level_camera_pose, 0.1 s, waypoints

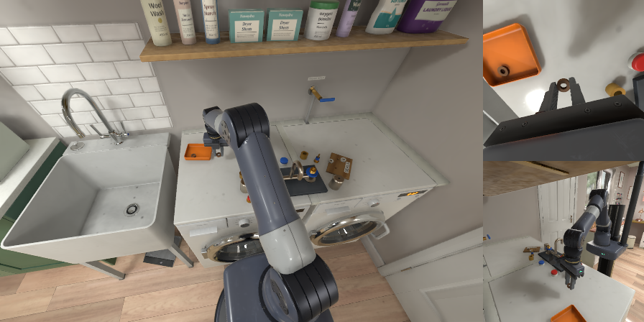R -113 643 623, 0 100 5, 100 0 1, 25. Camera 722, 0 75 67, 100 0 0
R472661406500600505600500501025

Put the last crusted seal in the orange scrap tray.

R466663409500600505600500504013
